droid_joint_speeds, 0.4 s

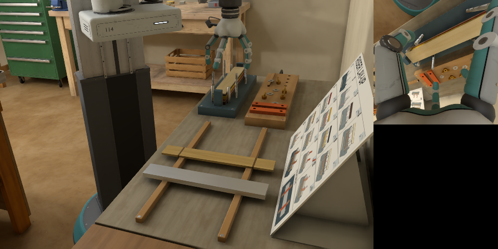R joints -52 24 127 -1 30 -2, 316 322 124, 0 -1 -100, 58 81 0, 131, tips 0 -74 147, 112 -37 130, 43 59 147, -43 60 147, -113 -37 129. Torso joints 815. Camera 1382 -328 491, -82 37 -44, 43 90 -5

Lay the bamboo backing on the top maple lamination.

[0.31, 0.03, -0.03, 0.00, 0.00, -0.74, 0.35, 0.000, 0.021, 0.000, 0.000, 0.000, 0.000, -0.021, -0.026, -0.001, 0.021, -0.026, -0.001, 0.000, 0.000, 0.000, 0.000]
